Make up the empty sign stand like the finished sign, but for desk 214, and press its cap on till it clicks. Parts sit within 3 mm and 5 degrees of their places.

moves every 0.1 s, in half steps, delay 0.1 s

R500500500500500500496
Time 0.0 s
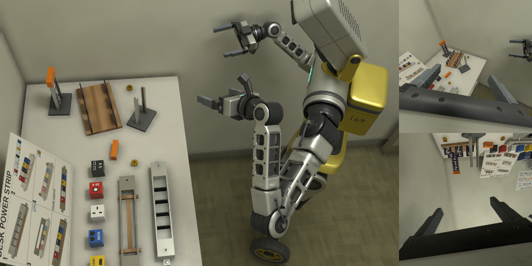C556 R536792550405507469532514406110e647825548 L526747450442550565582530550110e563768362

R496506496504500496500
R487514489509500491491
R480524482517500486500
R474532476520500480494
R471534473522498478500
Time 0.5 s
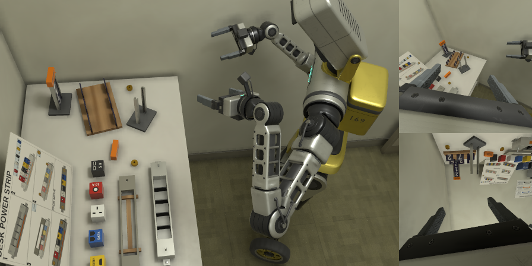C556 R533796547406517470533520408094e645825549 L526747450442550565582530550110e563768362

R469536473524498476493
R471538473524496476500
R471536473524496476494
R471536473524496476500
R471536473524494476493
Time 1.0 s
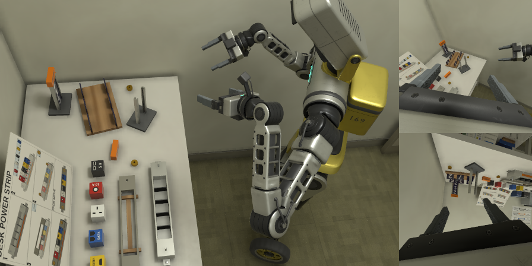C556 R524806539414544474542531415081e632824552 L526747450442550565582530550110e563768362

R471536473522492476500
R473534474522492474494
R473534474522492476500
R473534474520492476500
R478528478516492478500
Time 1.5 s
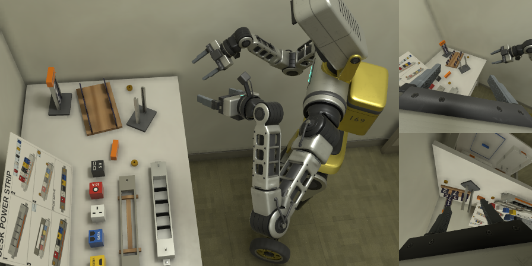C556 R517816532429567480555537425068e615821553 L526747450442550565582530550110e563768362

R485520485513494485500
R493512491507496491500
R498504496504498496497
hold
R500500500
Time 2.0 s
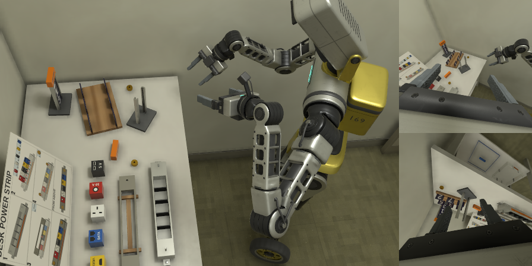C556 R514819529437576484562537431065e607818552 L526747450442550565582530550110e563768362

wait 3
B500500502
B500500508
B500500517
B500500526
R500500498 L500500498 B500500534
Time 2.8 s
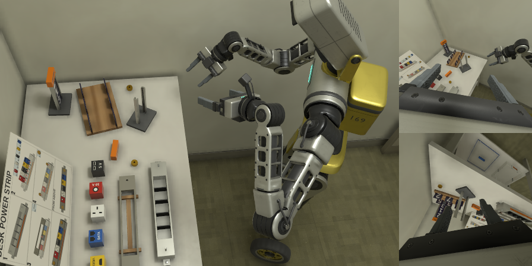C556 R512820526437576482564537432065e605818552 L527747448441550563580530552110e566768360

B500500541
B500500548
R500500498 B500500555
L502500498 B500500561
B500500567
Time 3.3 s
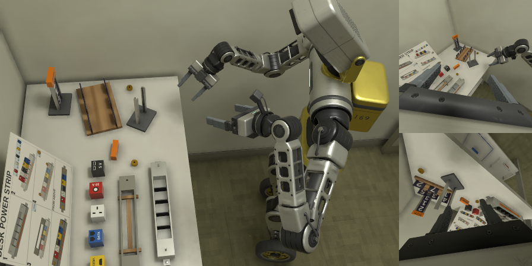C556 R505820506441576472574537444065e592818546 L532747431431550553571530564110e586768351

B500500572
B500500575
B500500578
R500498498 B500500581
B500500582
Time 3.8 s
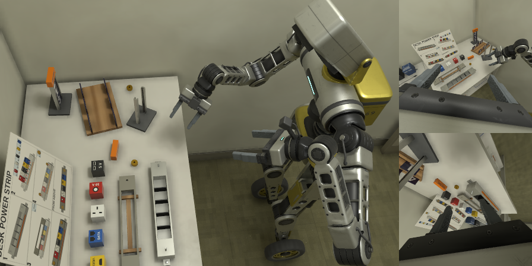C556 R501820470451576457587537466065e574818533 L547747405420550532551530581110e620769343

R500500500 B500500582
B500500582
L500500500 B500500581
B500500579
B500500576
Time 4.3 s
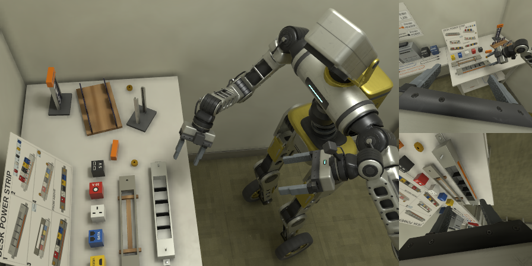C556 R508820430467576444593537494065e558818512 L572747383413550506523530593110e661769346

B500500572
B500500567
B500500561
B500500556
L498500500 B500500549
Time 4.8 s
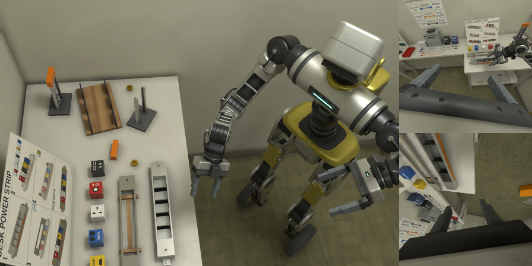C556 R523820399483576437591537519065e550818491 L598747370415550483498530595110e693769358

B500500542
R498500502 B500500534
B500500526
B500500518
R498500502 L498500500 B500500510
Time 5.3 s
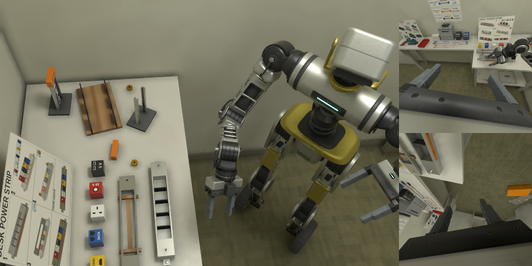C556 R535820384492576435587537532065e548818479 L613747366418550471484530594110e709768368

B503500499
B512500486
B525499472
L494502497 B538499458
R494504499 B548498446
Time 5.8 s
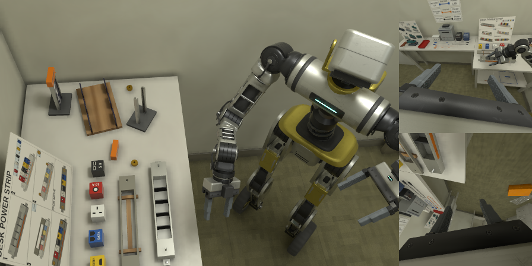C556 R530819383490576435588537530065e545818477 L608747363418549472486530594110e704768363

L496502498 B556497437
R498500500500502500500 B561496431
L496500500 B563496429
B562496430
R500500502 B558496434
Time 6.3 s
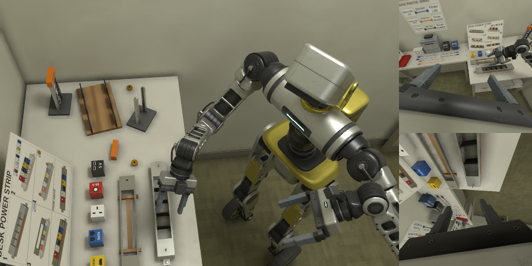C556 R490819388475576440593537508065e527818476 L560747350414550493509530595110e654768327

R500500502 B551497442
B542498452
B531499464
R504498500 B519499478
L506498501
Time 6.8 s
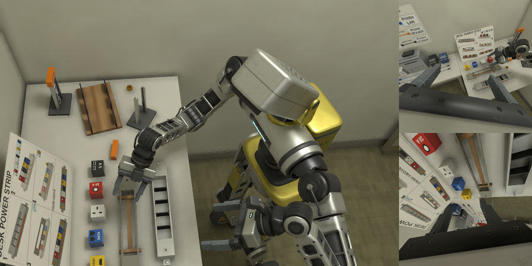C556 R457820400463576446592536489065e512818478 L518747348414550510528530591110e606768307

R504498498
L506498499
hold
hold
hold
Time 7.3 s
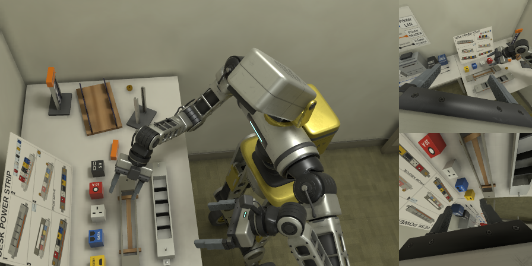C556 R456820400462576447592537487065e511818479 L517747349414550511529530591110e603768306

R500498500500498500500
R500500500
hold
hold
R488506523506498499500
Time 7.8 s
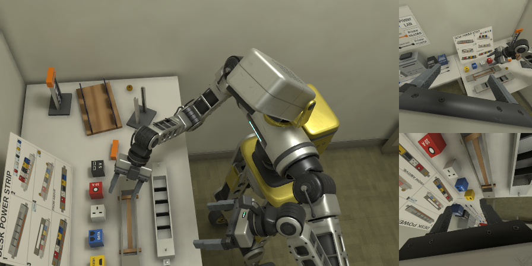C556 R456820400463576446592537488065e511818479 L516747349414550512529530591110e603768306

R477514550510496497495
R465520574514494497500
R460526588518494496497
R457526593520494496500
R457528595520492494497e479476554
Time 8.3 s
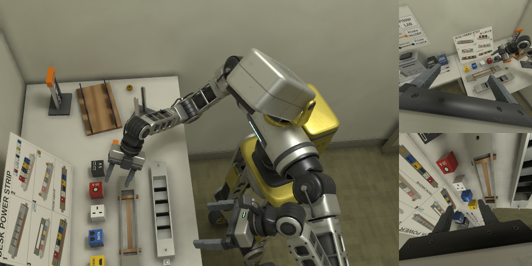C556 R449824415466582453593536495057e508816487 L516747349414550512529530591110e603768306

R455526595520492494500e479474554
R455526597520492494496e481474548
R457526597520492494500
R455526597520492494497
R455526595520492494500
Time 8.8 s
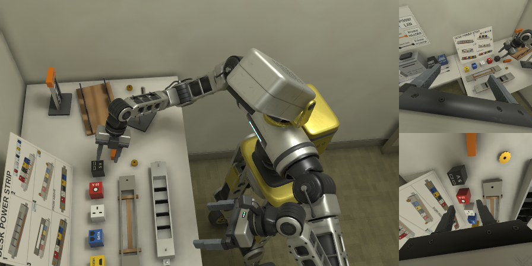C556 R437831441474591467595530508050e503810500 L516747349414550512529530591110e603768306

R457526595520492494497
R457526597518492494500
R457526597517490492497
R455524595519490492500
R455524595519492492497
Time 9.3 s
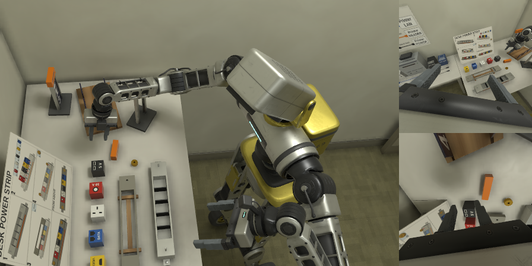C556 R425838467483597481595522521041e498802507 L517747349414550512529530591110e603768306

R457524595517492492500
R461524590518492494500
R469520571514494495500
R477512550510496497500
R486506525506496497500
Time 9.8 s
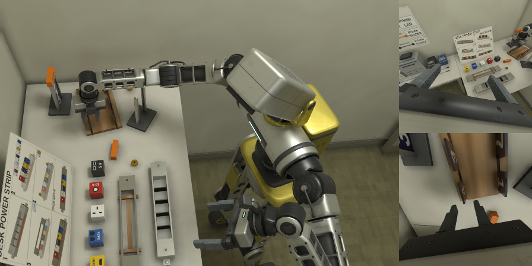C556 R414845491491599495595511531038e490793506 L516747349414550511529530591110e603768306

R495502509
hold
hold
R501516494500500502491
R503532488500498502488
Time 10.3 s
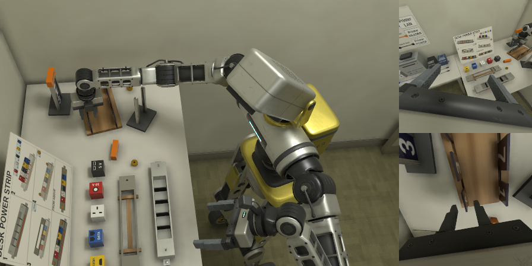C556 R412845495492600497594509533038e488790505 L516747349414550512529530591110e603768306

R503538490
R502532496
R500518500
R500506500
hold
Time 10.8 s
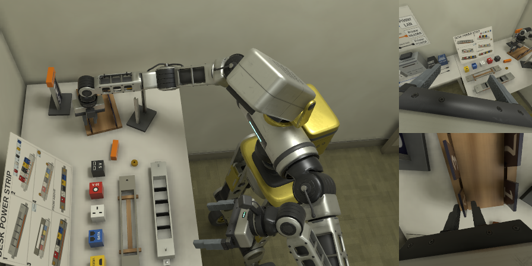C556 R413853493491600497594509534026e489793503 L516747349414550512529530591110e603768306

R500500500500500500474
hold
hold
hold
hold
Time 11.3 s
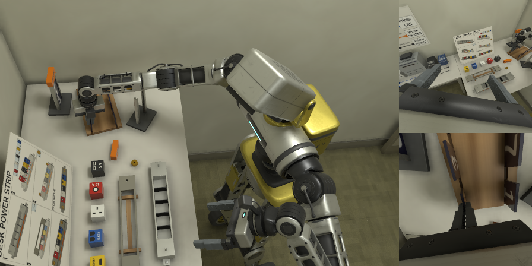C556 R413853493491600497594509533004e489793503 L516747349414550512529530591110e603768306

hold
R500474500
R502444500
R508418503500504500500e503482532
R517406504500508498500
R531404509500516498500
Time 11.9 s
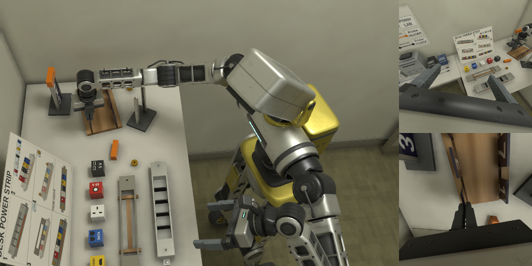C556 R413842493491600497594510532004e490791507 L516747349414550512529530591110e603768306

R546408514500524496500
R560416516499530494500
R566422518497532494500e526480558
R572436521497534494500e531462575
R579448525499536492500e540452581
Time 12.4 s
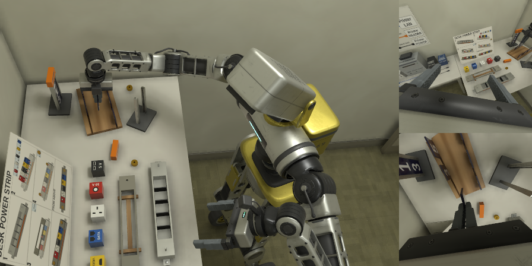C556 R426818497492600499599508511004e495788519 L516747349414550512529530591110e603768306

R585462524499536492500e550442584
R587472524499536494500e558424585
R578486521497530494500e557410575
R566494518497526494500e554396561
R560498514500522496500
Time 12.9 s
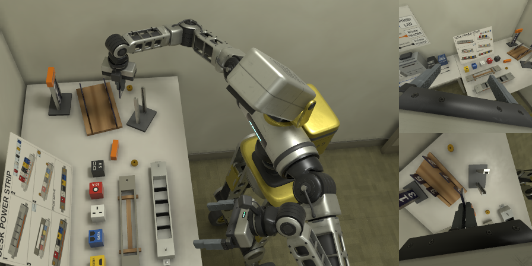C556 R448809503497600500598503480004e508770541 L517747349414550512529530591110e603768306

R553500513500520496500e541352524
R549502511498518496500e537368506
R531502509498512498500
hold
R500500502
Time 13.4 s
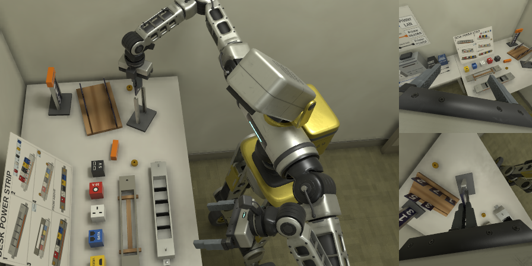C556 R461809506500600500593500464004e519739547 L517747349414550512529530591110e603768306

hold
hold
Re502510504
Re501526506
Re501532506
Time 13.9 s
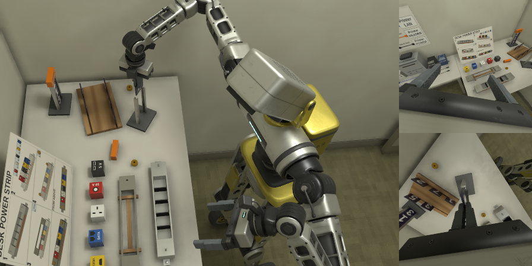C556 R461809506500600500593500464004e519739547 L517747349414550512529530591110e603768306

Re503526506
Re500526504
hold
Re498520502
hold
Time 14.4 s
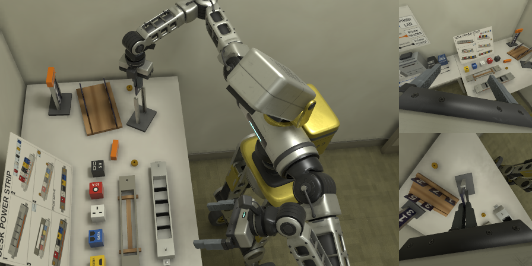C556 R461809506500600500593500464004e519746549 L516747349414550512529530591110e603768306

Re500512502
hold
Re498512502
hold
hold
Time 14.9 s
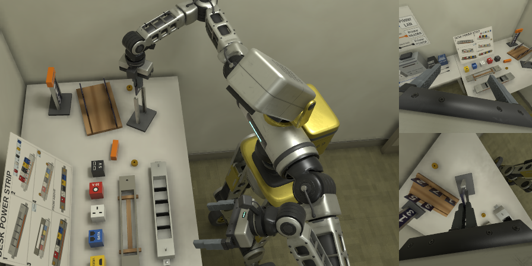C556 R461809506500600500593500464004e519749549 L516747349414550511529530591110e604767306

hold
hold
R500504496500504500500
R499508492
R499512494500502500500
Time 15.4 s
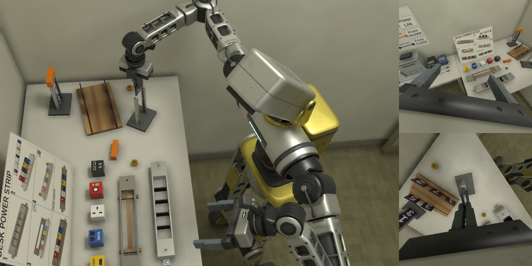C556 R461810506500600500592500462004e519750549 L516747349414550511529530591110e604767306

R500512498
R500514500
R500518500
R500536500
R500556500
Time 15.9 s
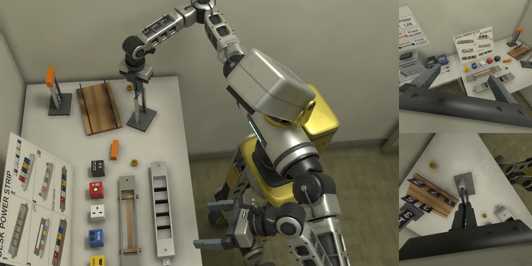C556 R461814505500600500592500462004e518751549 L516747349414550512529530591110e604767306

R500576500
R500586500
R500584500
R500576500
R500554500
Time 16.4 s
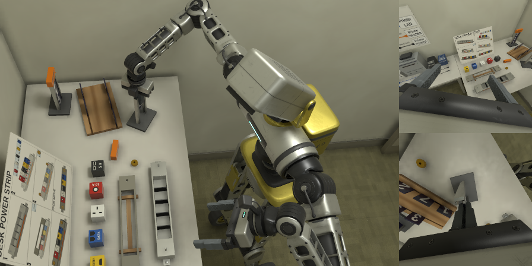C556 R461835505500600500592500462004e515755547 L516747349414550512529530591110e604767306

R500532500
R500514500
hold
hold
hold
R500498500500500500520
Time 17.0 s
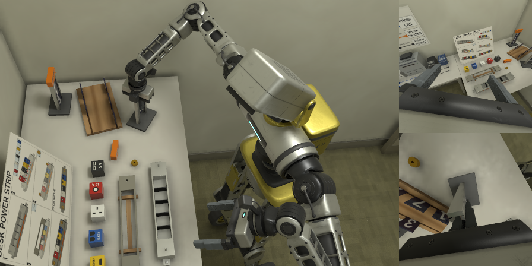C556 R461841505500600500592500462004e513758546 L516747349414550512529530591110e604767306

hold
hold
hold
hold
hold
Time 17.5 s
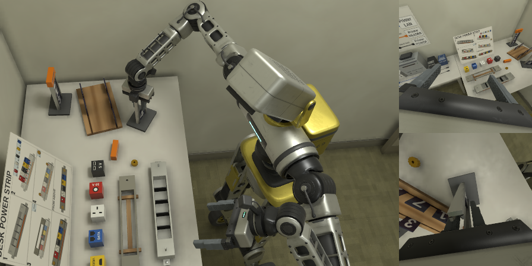C556 R461841505500600500592500462024e513758546 L516747349414550512529530591110e604767306

hold
R500472500
R500440500
R500412500
R498400498
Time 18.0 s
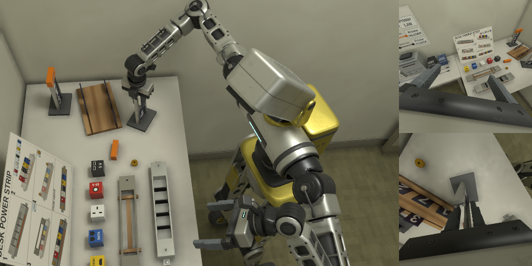C556 R461833505500600500592500462024e515755547 L516747349414550512529530591110e603767306

R478410498500490500500
R457434496500478500503
R443478495500470498500
R439520496500466498500e453538474
R443546495500462500500e457534472
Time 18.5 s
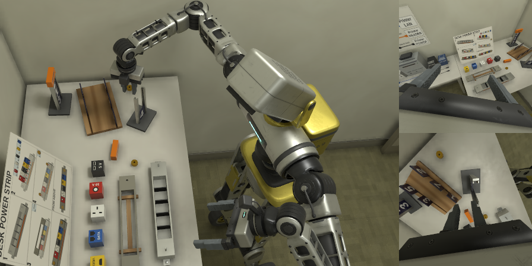C556 R452817505500600500598500478027e512756546 L517747349414550512529530591110e604767306

R451556495500462502503
R459564496500462502500
R464570498500462500500
R466570497500462500500
R470568497500464502500
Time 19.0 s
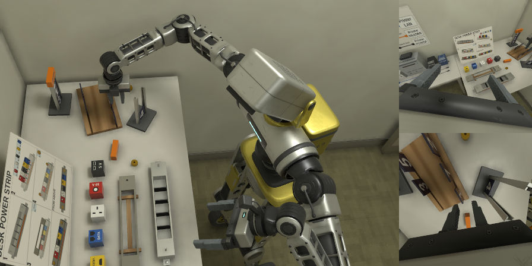C556 R440833503501600499599499514030e503765538 L516747349414550512529530591110e604767306

R476556498500472502500
R482540500500480502503
R490522501
R498508500500496500500
hold
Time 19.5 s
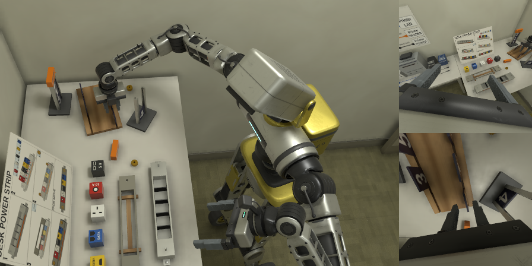C556 R435844503500600500594500533033e498772533 L516747349414550512529530591110e604767306

hold
hold
hold
R500514500502500502491
R500528498502500502485
R502534498
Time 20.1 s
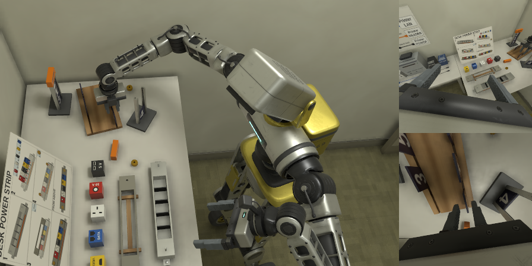C556 R435846503500600500594500533018e498772532 L517747349414550512529530591110e604767306

R502528500
R502518500
R500506500
hold
R500498500500500500482
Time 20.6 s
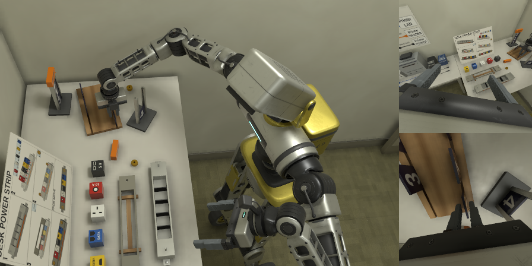C556 R435851503499600500594500533018e498775531 L516747349414550512529530591110e604767306

hold
hold
hold
hold
hold
R500476500
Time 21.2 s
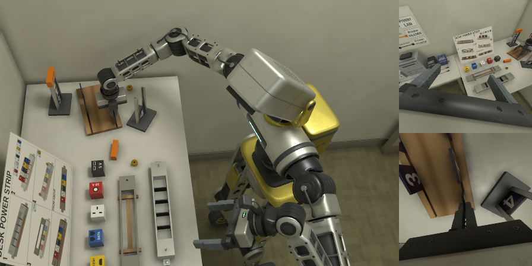C556 R435851503499600500594500533004e498775531 L516747349414550512529530591110e604767306

R500448500500502500500
R502422502500504500500
R508408501500510500500
R518402502500518500500
R526406503500526498500
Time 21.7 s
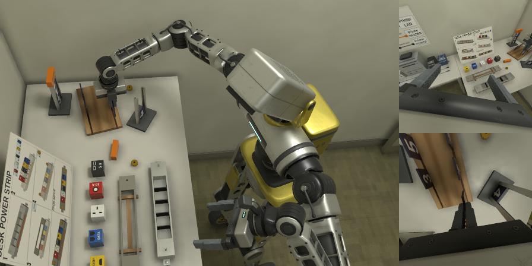C556 R436833503499600501596501528004e500769535 L516747349414550512529530591110e604767306

R531418505500532498500
R533428505500536498500
R535440507500536500500
R539448506500534500500
R543458508500534498500
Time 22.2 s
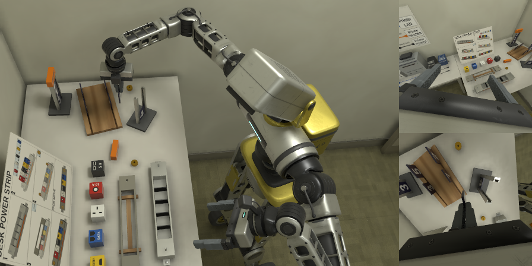C556 R445813505499600501600501497004e506760542 L516747349414550512529530591110e604767306

R547468508500534498500
R553482509500534500500
R555492509500532500500
R547498508498526498500
R535502505498518498500
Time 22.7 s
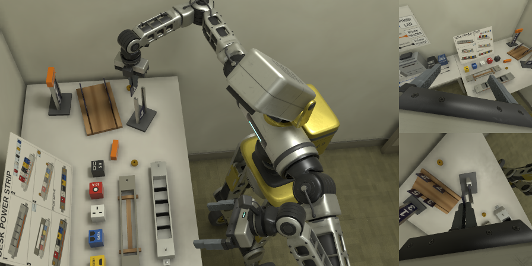C556 R459807507500600501594501467004e516752548 L517747349414550512529530591110e604767306

R518504502
R504502502500502500500
hold
hold
R500506500
R498514502
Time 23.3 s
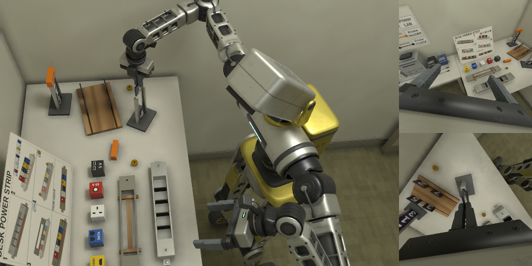C556 R462807507500600500592500461004e520749549 L516747349414550512529530591110e604767306

R498518502
R500522500
R500538500
R500556500
R500570500
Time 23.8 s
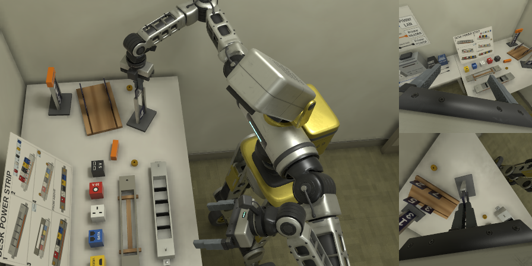C556 R462813507500600500592500462004e520749549 L517747349414550512529530591110e604767306

R500580500
R500580500
R500570500
R500550500502500500500
R500530500
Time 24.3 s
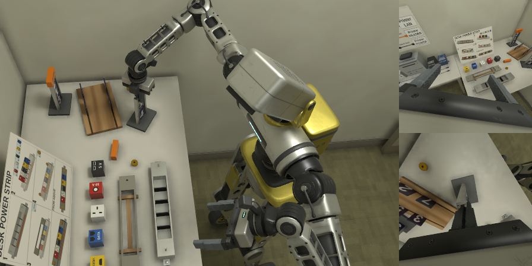C556 R462834507500600500592500461004e516754548 L516747349414550512529530591110e604767306

R500512500
R500502500
hold
hold
R500500500500500500520
hold
